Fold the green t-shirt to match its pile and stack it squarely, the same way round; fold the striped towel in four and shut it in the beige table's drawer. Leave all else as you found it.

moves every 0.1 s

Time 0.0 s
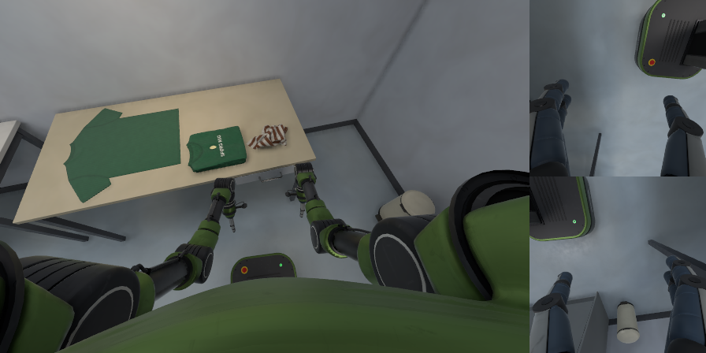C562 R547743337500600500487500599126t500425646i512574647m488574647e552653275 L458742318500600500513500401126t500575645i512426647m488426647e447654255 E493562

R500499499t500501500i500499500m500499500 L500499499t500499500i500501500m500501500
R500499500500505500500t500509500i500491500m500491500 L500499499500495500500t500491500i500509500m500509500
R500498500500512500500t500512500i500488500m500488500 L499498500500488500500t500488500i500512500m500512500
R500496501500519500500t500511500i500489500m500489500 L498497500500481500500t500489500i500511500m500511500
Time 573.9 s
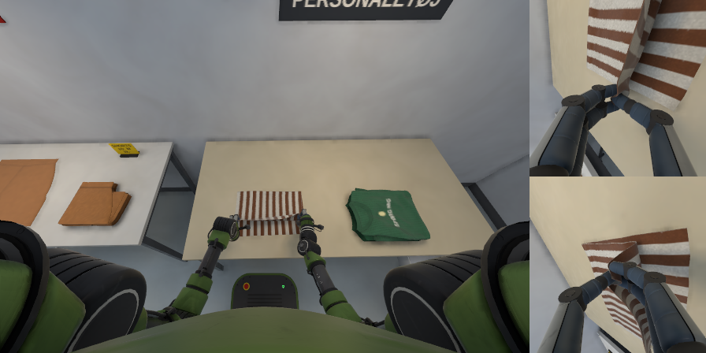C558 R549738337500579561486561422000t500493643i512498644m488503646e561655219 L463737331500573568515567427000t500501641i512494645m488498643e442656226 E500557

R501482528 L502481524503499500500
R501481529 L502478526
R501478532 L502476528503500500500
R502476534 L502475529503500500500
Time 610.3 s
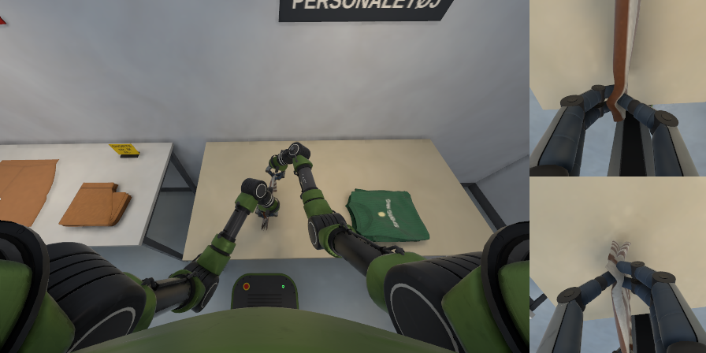C558 R514707379488599503597512477000t500493642i512507644m488506644e549646288 L501707326487599503596513477000t500507641i512494644m488493644e451657252 E500557

R511499499502514506500 L487499507502514506500
R511500498502514506500 L487499507502514506500
R511499498503514506500 L487499507502514506500
R511499497503514506500 L486499508503514506500
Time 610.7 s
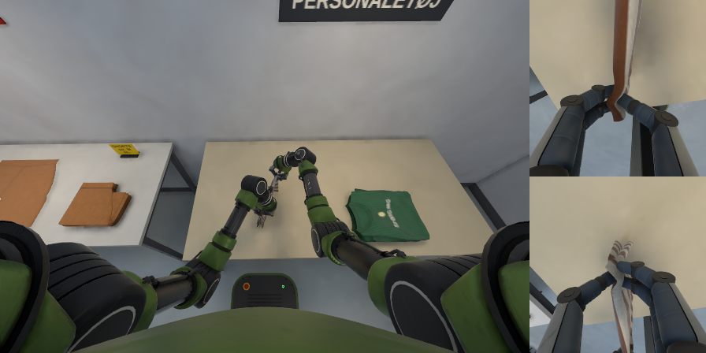C558 R517707379482598507590520462000t500493642i512506644m488506644e552649282 L496707329481598507590520462000t500507641i512494644m488494644e452657255 E500557

R511499497503514506500 L486500509503514506500
R511499496503515506500 L486500509503515506500
R510499495504515505500 L487499510503515506500
R510499495504515505500 L487499510504515506500
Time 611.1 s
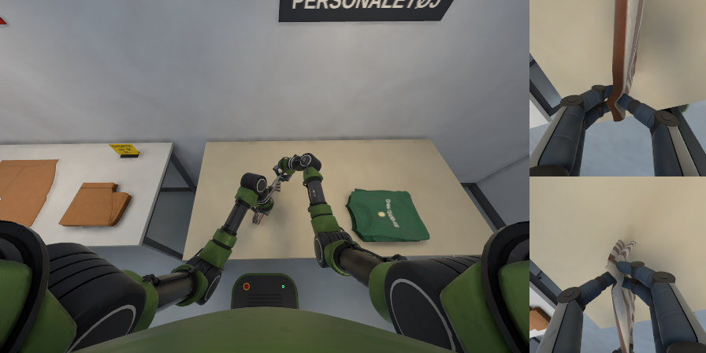C558 R521707379477596514581527448000t500493642i512506644m488506644e554652275 L492707333477596514581527448000t500507641i512494644m488494644e453657256 E500557

R509500494504515505500 L487499510504514506500
R509500494505514505500 L488499511504514506500
R509500494505514505500 L488499511504514506500
R508499494505514505500 L489499512505514505500
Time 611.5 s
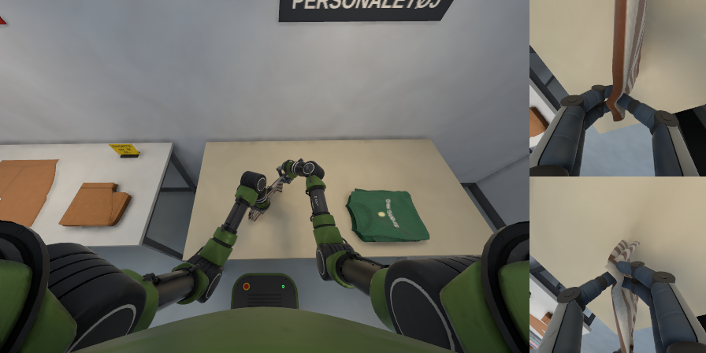C558 R524707377475594523570534438000t500493642i512506644m488506644e555654267 L488707337473594523570535437000t500507641i512494644m488494644e453656258 E500557

R508500493505514504500 L489500512505514504500
R507499492505514504500 L489500512505514504500
R506499492505513504500 L490500511505513504500
R505499493505513504500 L491499511505513504500
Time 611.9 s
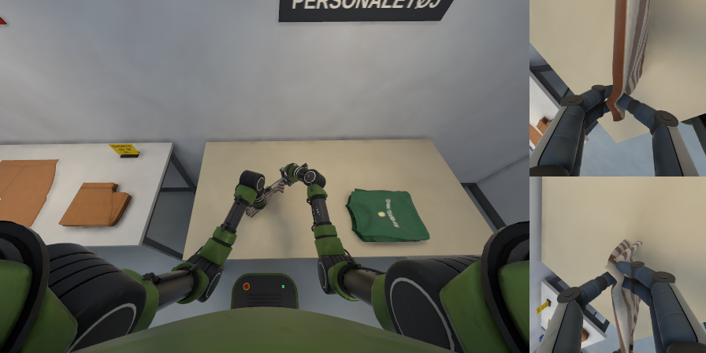C558 R526707376474591532558541429000t500493642i512506644m488506644e555656259 L484707342474591532557542429000t500507641i512494644m488494644e453656258 E500557

R505500493505512503500 L492499511504512504500
R505500493505512503500 L492499511504512503500
R504500493504511502500 L492500511504511503500
R503500493504511502500 L493500510505511503500
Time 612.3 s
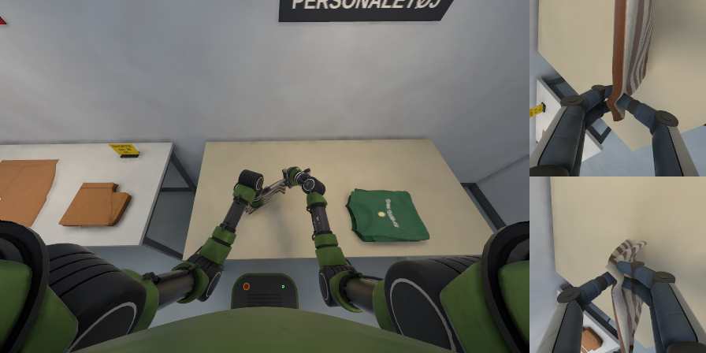C558 R528707374476588540546547424000t500493642i512506644m488506644e555657252 L482707346475588540546547424000t500507641i512494644m488494644e453656258 E500557

R502499493504510502500 L494500509504510503500
R502499493504509502500 L494499508504509502500
R502499494504508502500 L495499508504508501500
R502499495504507501500 L496499507503507501500
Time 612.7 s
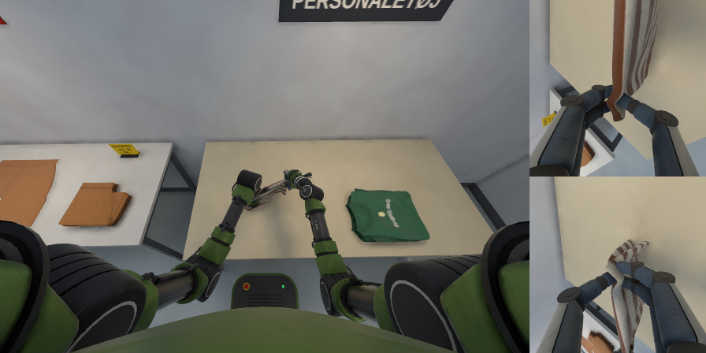C558 R529707372478586546537551422000t500493642i512506644m488506644e555658247 L480707349478586546536551422000t500507641i512494644m488494644e452656258 E500557

R501499496503505501500 L497499504502505501500
hold
hold
hold
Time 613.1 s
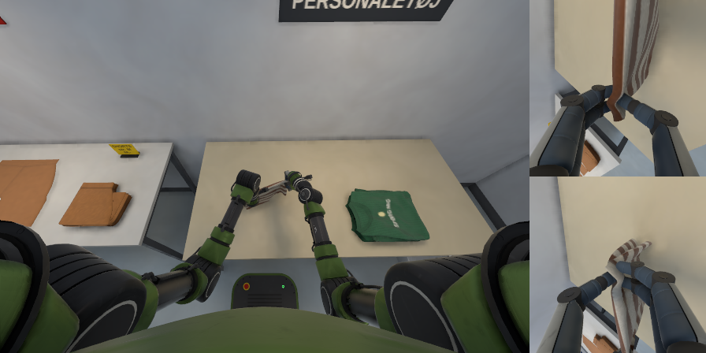C558 R529707372480585549533553422000t500493642i512506644m488506644e556658245 L479707351479585549532553421000t500507641i512494644m488494644e452656258 E500557

hold
hold
hold
hold
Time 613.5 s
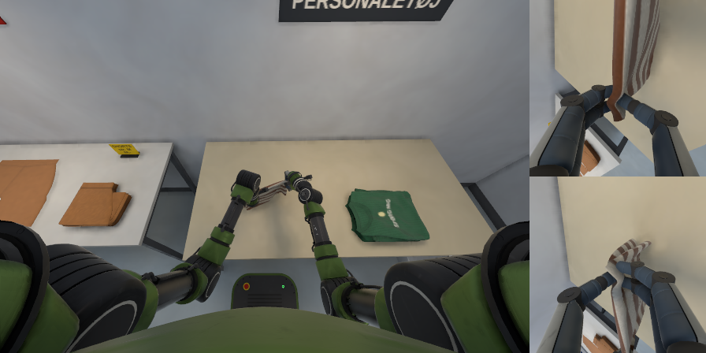C558 R529707372480585549533553422000t500493642i512506644m488506644e556658245 L479707351479585549532553422000t500507641i512494644m488494644e452656258 E500557

hold
hold
B499499500
B495496496
B487491490
